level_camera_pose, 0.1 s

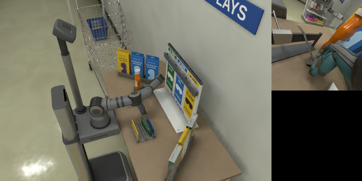R 38 1317 1382, -16 97 -18, -74 0 67, 16, tips 14 19 91, 14 58 92, 5 38 54. Base. Camera 1344, -2 68 73, 100 3 0
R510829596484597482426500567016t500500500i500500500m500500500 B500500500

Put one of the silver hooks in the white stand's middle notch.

R510828595484597482426500567012t500501499i501496499m500499501
